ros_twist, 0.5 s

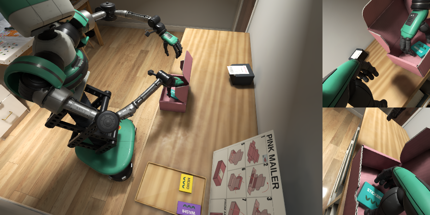R 576 25 833, 0 0 -100, 59 81 0, 66, tips 15 7 125, 21 87 126, 4 90 125, -12 87 122, -27 89 109. L 580 241 936, 13 -9 -99, -81 57 -16, 57, tips 15 -11 124, 21 -83 125, 4 -83 126, -12 -83 121, -27 -85 109. Base. Camera 541 -687 1591, -4 62 -79, 100 -1 -6

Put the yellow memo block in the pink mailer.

right_twist: {linear: {x: -0.086, y: -0.073, z: 0.150}, angular: {x: -0.01, y: 0.01, z: -0.02}}
right_gripper: {position: 0.064}
right_thumb: {thumb_x: 0.000, thumb_y: 0.000, thumb_z: 0.000}
right_index: {index_x: 0.000, index_y: 0.000, index_z: 0.000}
right_middle: {middle_x: 0.000, middle_y: -0.004, middle_z: 0.000}
right_ring: {ring_x: 0.000, ring_y: 0.000, ring_z: 0.000}
right_little: {little_x: 0.000, little_y: 0.000, little_z: 0.000}
left_twist: {linear: {x: 0.000, y: 0.000, z: 0.000}, angular: {x: 0.00, y: 0.00, z: 0.00}}
left_gripper: {position: 0.057}
left_thumb: {thumb_x: 0.000, thumb_y: 0.000, thumb_z: 0.000}
left_index: {index_x: 0.000, index_y: 0.000, index_z: 0.000}
left_middle: {middle_x: 0.000, middle_y: 0.000, middle_z: 0.000}
left_ring: {ring_x: 0.000, ring_y: 0.000, ring_z: 0.000}
left_little: {little_x: 0.000, little_y: 0.000, little_z: 0.000}
cmd_vel: {linear: {x: 0.000, y: 0.000}, angular: {z: 0.000}}
